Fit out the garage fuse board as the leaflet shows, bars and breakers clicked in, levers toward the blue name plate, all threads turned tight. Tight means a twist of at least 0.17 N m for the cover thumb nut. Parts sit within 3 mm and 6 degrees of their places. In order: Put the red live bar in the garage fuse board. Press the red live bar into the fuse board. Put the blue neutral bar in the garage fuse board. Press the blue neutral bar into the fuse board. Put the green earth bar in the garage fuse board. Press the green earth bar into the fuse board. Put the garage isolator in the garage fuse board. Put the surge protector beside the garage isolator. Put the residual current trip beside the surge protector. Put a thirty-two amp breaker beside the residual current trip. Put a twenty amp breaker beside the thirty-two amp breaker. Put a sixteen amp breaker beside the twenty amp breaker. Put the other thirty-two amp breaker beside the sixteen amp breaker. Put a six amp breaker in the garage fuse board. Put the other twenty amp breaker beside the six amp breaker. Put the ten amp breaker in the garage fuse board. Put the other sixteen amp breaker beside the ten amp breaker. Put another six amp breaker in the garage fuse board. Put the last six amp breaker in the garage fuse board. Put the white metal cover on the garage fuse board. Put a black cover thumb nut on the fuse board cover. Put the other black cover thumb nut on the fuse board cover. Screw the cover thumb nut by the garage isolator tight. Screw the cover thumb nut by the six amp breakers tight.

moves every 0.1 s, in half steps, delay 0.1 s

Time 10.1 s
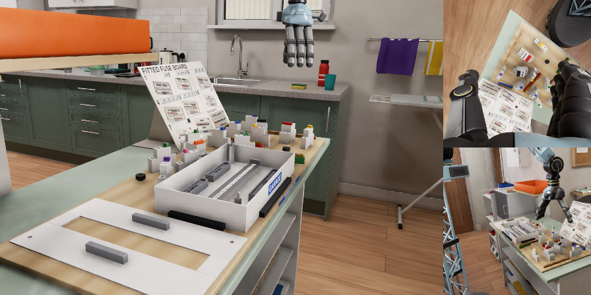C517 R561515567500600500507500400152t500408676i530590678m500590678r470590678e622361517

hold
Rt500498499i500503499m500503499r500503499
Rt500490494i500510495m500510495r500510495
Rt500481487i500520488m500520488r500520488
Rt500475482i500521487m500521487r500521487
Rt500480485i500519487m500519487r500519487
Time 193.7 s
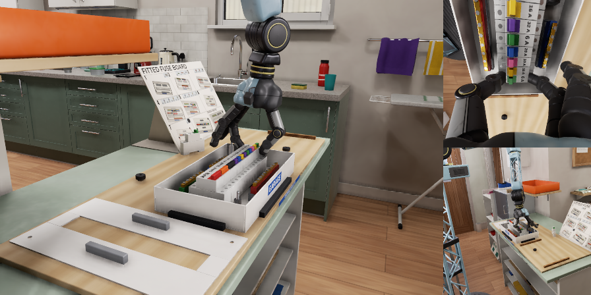C517 R522566475492600504409491540038t500468675i530594676m500529677r470603673e507386442

Re501494502
Rt500526491m500462483
Rt500525492m500463485
Rt500524492m500464485
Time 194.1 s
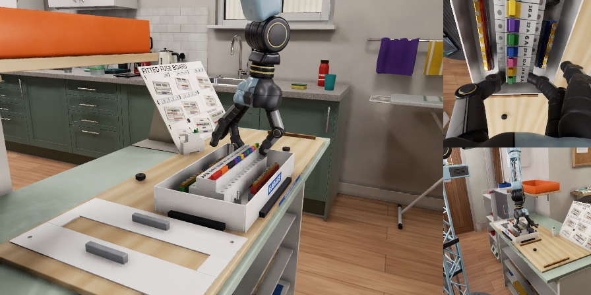C517 R522565475492600504409491540038t500467675i530594676m500529677r470603673e507386442

Rt500513497m500481494r500503498
R499498498t500500499m500499500r500501500
R499492498t500499500m500501500
R499480498
R497462502500496500500r500501500e510460505
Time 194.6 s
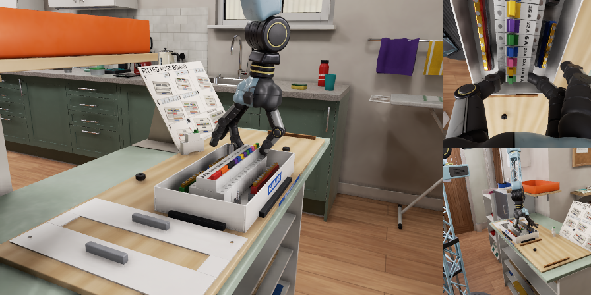C517 R522564475492600504409491540043t500465675i530594676m500531678r470603673e507384442

R492444510500492500500t500499500i500502499m500501500e518440510
R480438522501486497500t500495500i500509496m500506500r500505496e529432527
R468448536500476496500t500491500i500519490m500510500r500513491e537438545
R459468544500468496500t500489500i500520488m500512500r500512492e541456562
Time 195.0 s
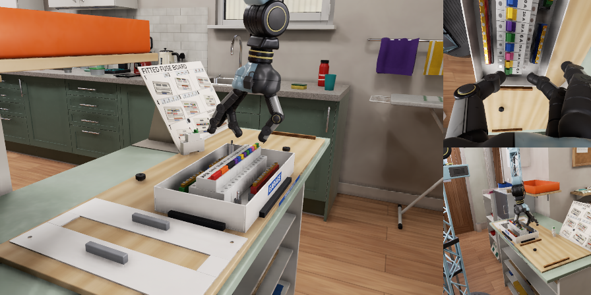C517 R519554477492600504406491534048t500463675i530600674m500534678r470604673e512372446

R459490544501468497500t500490500i500516489m500510500r500516488e539480570
R458498543502470499500t500494500i500512491e528496556
R462504540501472497500i500508493e505508516
R455504545502468496500i500505496r500505495e480526475
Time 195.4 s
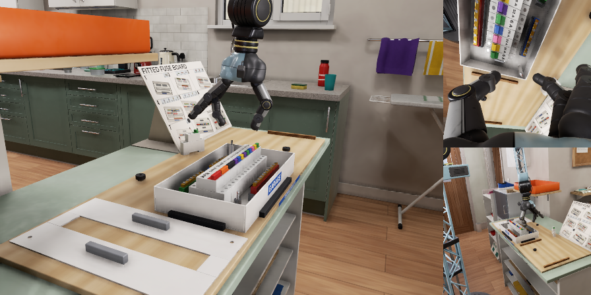C517 R511551486493600502401493512068t500453675i530621660m500545678r470620661e517370456

R445506551502460496500
R437506561502454496500r500504497
R435508569501450494500r500503497
R429508575500446496500r500504496
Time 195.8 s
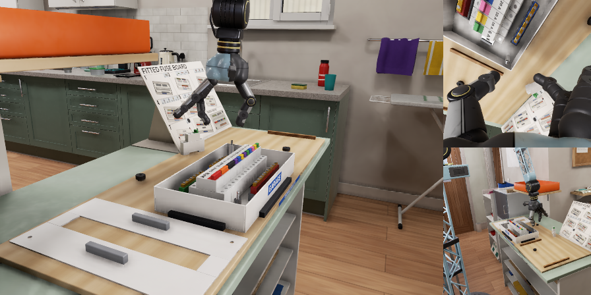C517 R500553497496600501401496484069t500452675i530624657m500545678r470622659e510380447

R428506571500448496500r500502498
R435506566501452497500i500500499e494552509
R445510556502458499500e500546519
R455514549502466499500i500502498e502546522
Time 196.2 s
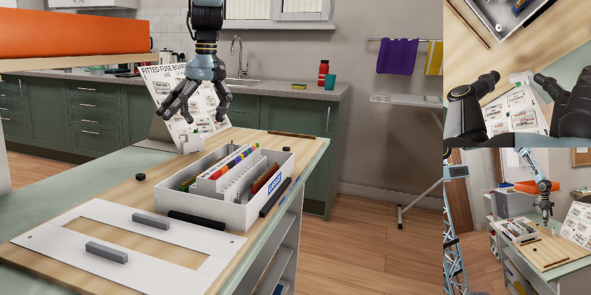C517 R487554511499600500413499450069t500452675i530623659m500545678r470625657e508391448

R464520537502474499500e501546516
R472526527502482499500e502542515
R485528514500488500500e502536511
R494524506e504522510
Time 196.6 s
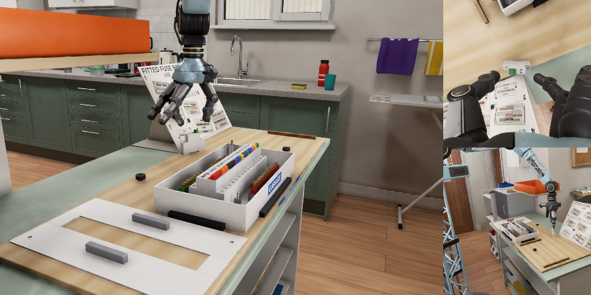C517 R480559518501600500423500436069t500452675i530623659m500545678r470625657e508401450

R498514501e501512506
hold
hold
hold
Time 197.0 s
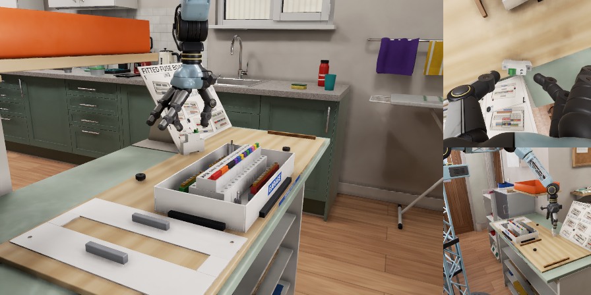C517 R479561518500600500424500435069t500452675i530623658m500545678r470625657e508402451

hold
R500508500t500501500i500502498m500499500
R502520499t500504500m500496500
R502532499501500502500t500508500m500493500
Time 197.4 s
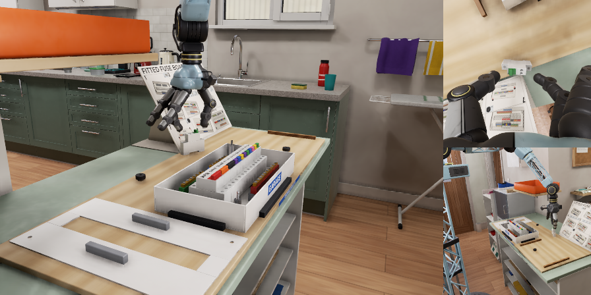C517 R479563518500600500424500435068t500453675i530623659m500544678r470625657e508404451

R502538499t500510500i500502498m500490500
R502532499t500512500m500489500
R502520499t500503500m500498500
R500508500t500507499i500501499m500489498r500497503
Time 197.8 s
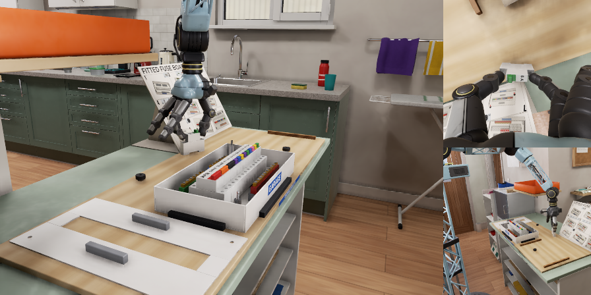C517 R480569518500600500424500435047t500464676i530622660m500534678r470625657e509409452

R500502500t500501500i500503497m500499500r500500501
Rt500504501i500503497m500496501
Rt500507499i500502498m500490498
Rt500518495i500499501m500472491r500496503
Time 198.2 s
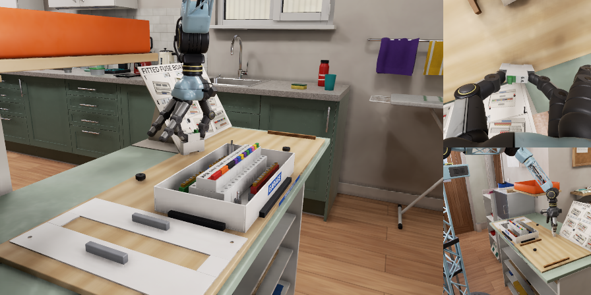C517 R480569518499600500424500435041t500466676i530621661m500531678r470624658e509409452

Rt500527490i500496503m500459481r500493506
Rt500525491i500493505m500462483r500491507
Ri500492506m500463485r500493505
Rt500523492i500492506m500465486r500495504
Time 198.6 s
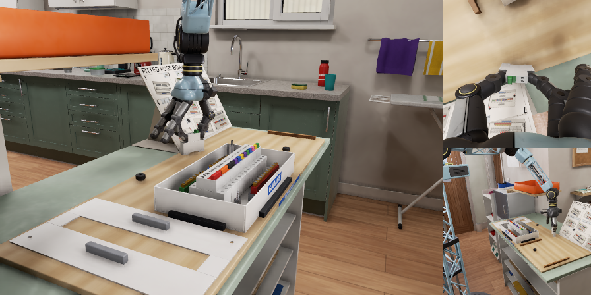C517 R480570518499600500424500435038t500467675i530614666m500529677r470611668e509409452

R500492500t500522493i500492505m500467487r500498501
R500482500i500494504m500468488
R503462498500502500500t500521494i500495503m500469488r500499500
R507440493500506500500i500495503r500495503e496444490
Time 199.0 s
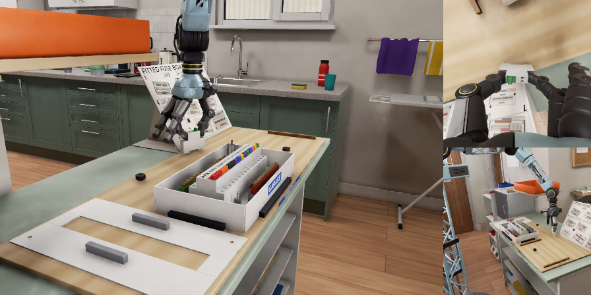C517 R480566518499600500424500435038t500467675i530606671m500529678r470608670e509406452

R518428484500514500500t500520494i500496502r500494504e498424485
R532428473500522500500m500470489r500494503e499416479
R552442458499534498500i500498501r500497501e499424475
R567456444499548498500t500519494i500497501m500471489r500498501
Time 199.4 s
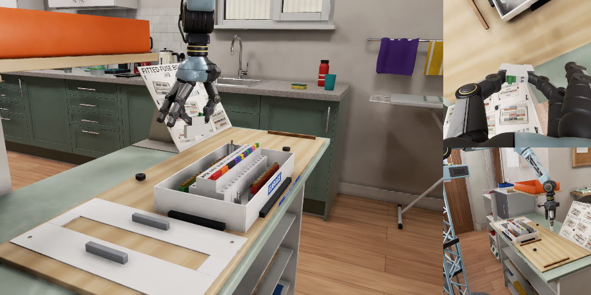C517 R486553513499600501415499447039t500467675i530602674m500529678r470601674e508389448

R579468434499558498500r500496502
R588470426499562498500i500497501
R590470425499564498500i500496502r500497501e510434482
R587470427499562498500
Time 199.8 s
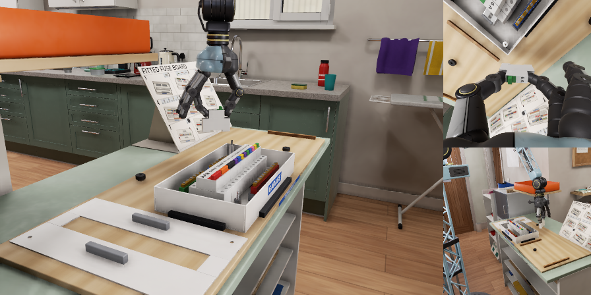C517 R502547499499600501401499487039t500467675i530597675m500529678r470597675e510375443

R579474434499558498500i500497501r500498501
R573478440499552498500
R564492448499546498500
R555510456499538498500
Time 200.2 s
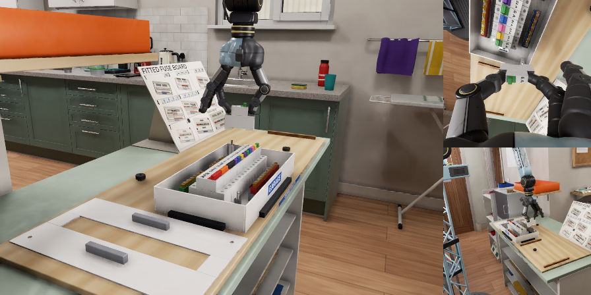C517 R517542487500600502403499524039t500467675i530594676m500529678r470596676e513365443

R544536465499530498500
R532556475499522498500
R521564485497512499500
R509560492498506501500
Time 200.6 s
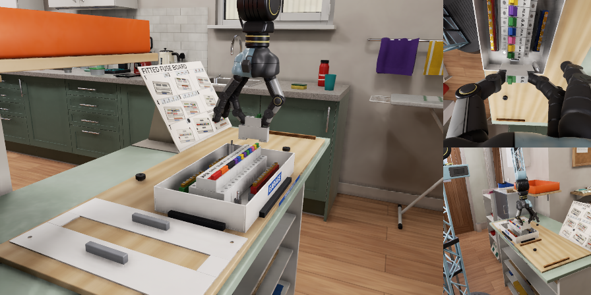C517 R524552481501600501408500540039t500467675i530594676m500529678r470595676e513372448

R502548496
R499532498
R500516500
hold
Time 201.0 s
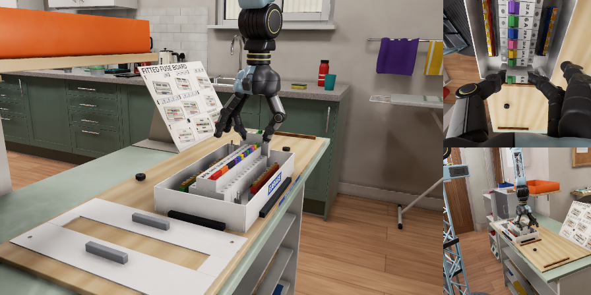C517 R524559481500600501409500541039t500467675i530594676m500529678r470595676e511379448

hold
hold
hold
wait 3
R500506486502500503500
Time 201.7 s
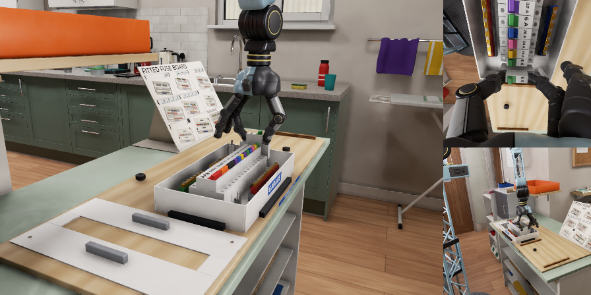C517 R525559481500600501409500541039t500467675i530594676m500529678r470595676e511379448

R502510477505500508500e478522457
R505520478506500510500e472538447
R508522490506500510500e474546450
R503524498e482542467
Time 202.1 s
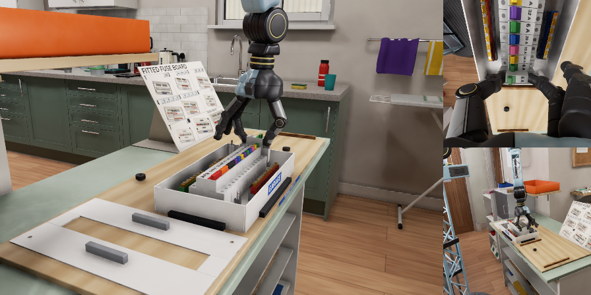C517 R525562478495600504409494541039t500467675i530594676m500529678r470595676e506385440

R499518498e492526486
R493510500499500498500e500508504
R493506500498500497500
R492506498495500492500
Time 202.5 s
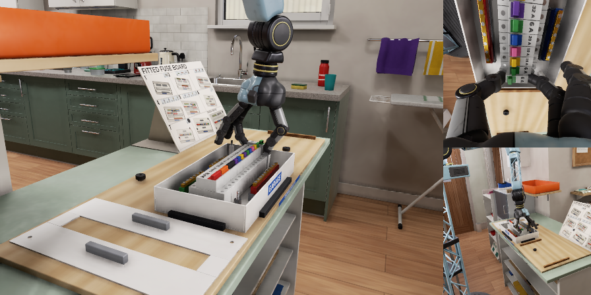C517 R525565479494600505409493541039t500467675i530594676m500529678r470595676e506388439

R489506502493500488500
R490510504495500492500
R497516502
R499522498
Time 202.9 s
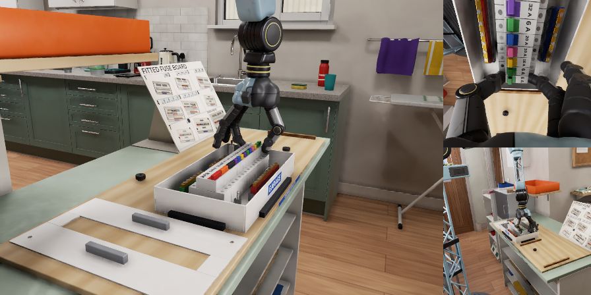C517 R524566479500600501409499541038t500468675i530594676m500529677r470595676e510385450

R499524498t500520494m500469488r500499500
R497524499t500522493m500466487
R497522499t500526491m500461484
R497512499t500528491m500459483
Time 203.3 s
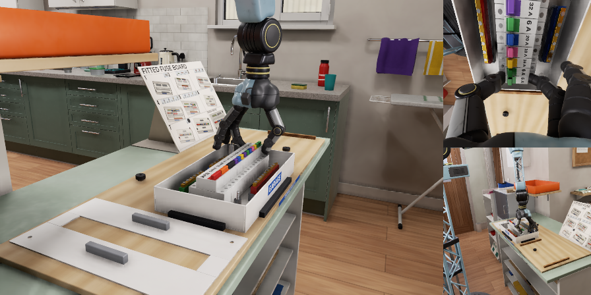C517 R524567479500600501409500541038t500468674i530594676m500529677r470594677e511386451

R499500498t500528490m500458481
R499494498
R499490498
hold
